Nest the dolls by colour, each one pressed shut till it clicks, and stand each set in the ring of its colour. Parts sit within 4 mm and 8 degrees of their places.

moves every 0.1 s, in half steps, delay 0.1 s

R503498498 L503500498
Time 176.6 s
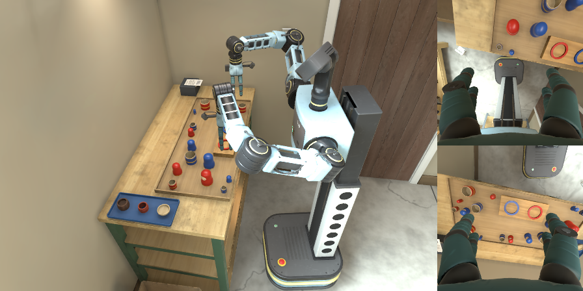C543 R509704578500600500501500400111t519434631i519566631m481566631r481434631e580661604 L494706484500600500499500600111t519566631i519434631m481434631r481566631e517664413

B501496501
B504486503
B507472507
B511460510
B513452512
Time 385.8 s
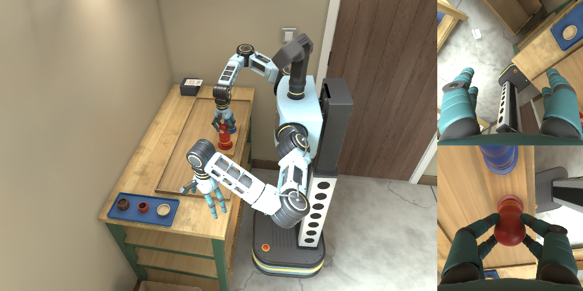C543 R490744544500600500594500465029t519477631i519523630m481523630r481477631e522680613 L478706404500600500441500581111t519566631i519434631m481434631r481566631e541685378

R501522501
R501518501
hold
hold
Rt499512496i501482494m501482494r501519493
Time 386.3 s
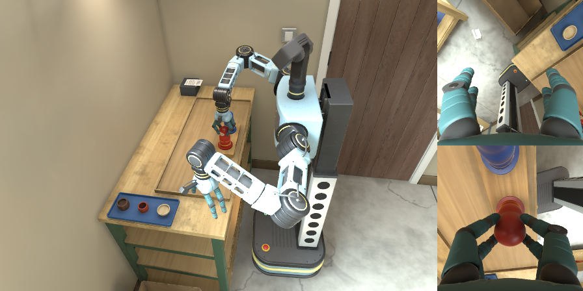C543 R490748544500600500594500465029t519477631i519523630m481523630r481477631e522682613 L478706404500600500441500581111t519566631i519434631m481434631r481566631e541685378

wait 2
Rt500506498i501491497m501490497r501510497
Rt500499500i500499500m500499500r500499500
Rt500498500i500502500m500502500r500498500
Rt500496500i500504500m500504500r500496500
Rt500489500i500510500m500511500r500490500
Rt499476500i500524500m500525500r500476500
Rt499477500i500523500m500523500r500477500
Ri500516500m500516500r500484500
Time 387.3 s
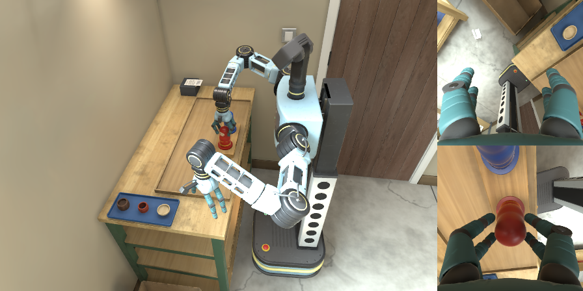C543 R490748544500600500594500465054t519464631i519534631m481535631r481465631e522682613 L478706404500600500441500581111t519566631i519434631m481434631r481566631e541685378

hold
Rt500499500
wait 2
R501494501
R503488503
R503478503
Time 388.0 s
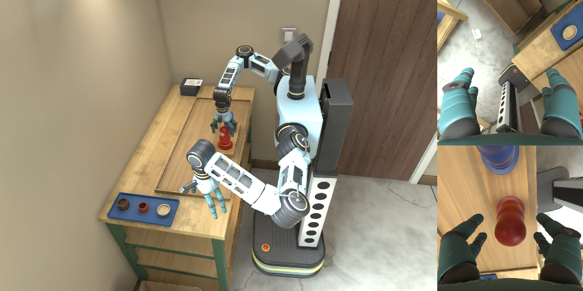C543 R490748544500600500594500465084t518450631i519550631m481550631r481450631e522682613 L478706404500600500441500581111t519566631i519434631m481434631r481566631e541685378

R504468501
R506454500
R510440499
R527430496
R551428492
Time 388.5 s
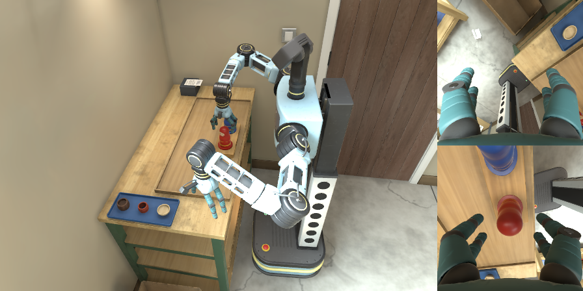C543 R490742544500600500594500465084t518450631i519550631m481550631r481450631e523679613 L478706404500600500441500581111t519566631i519434631m481434631r481566631e541685378

R574430489
R585434486e520464506
R586440488e518464502
R579448486
R565460489
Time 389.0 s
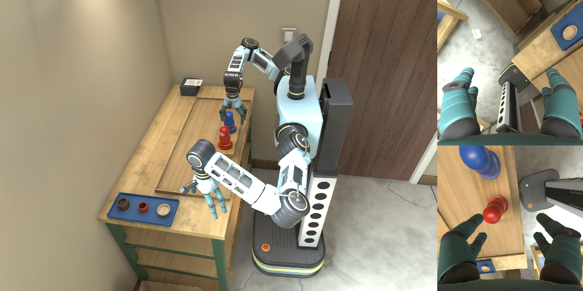C543 R504725541499600500594501465084t518450631i519550631m481550631r481450631e527672615 L478706404500600500441500581111t519566631i519434631m481434631r481566631e541685378

R550470493
R531482497
R518490499
R508496500
hold
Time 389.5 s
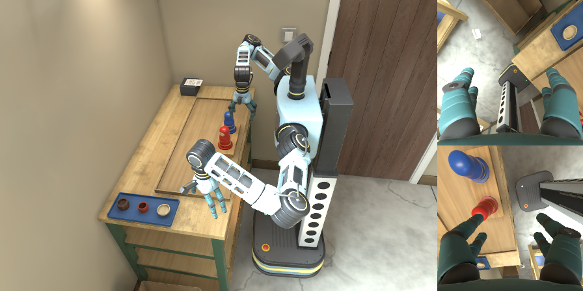C543 R514719539499600500594501465084t518450631i519550631m481550631r481450631e529668615 L478706404500600500441500581111t519566631i519434631m481434631r481566631e541685378

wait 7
R504498501
hold
hold
hold
R501500501
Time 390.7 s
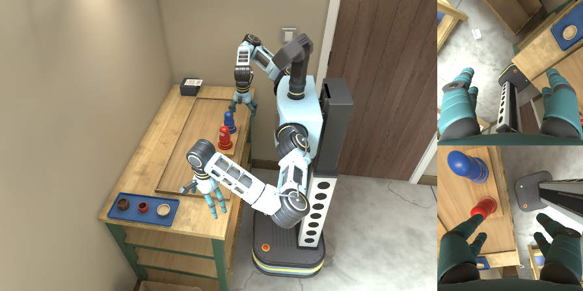C543 R515719539500600500594500465084t518450631i519550631m481550631r481450631e529668614 L478706404500600500441500581111t519566631i519434631m481434631r481566631e541685378

hold
hold
hold
hold
hold
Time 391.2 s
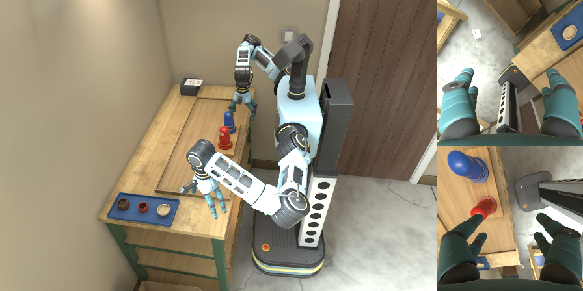C543 R515719539500600500594500465084t518450631i519550631m481550631r481450631e529668614 L478706404500600500441500581111t519566631i519434631m481434631r481566631e541685378

done
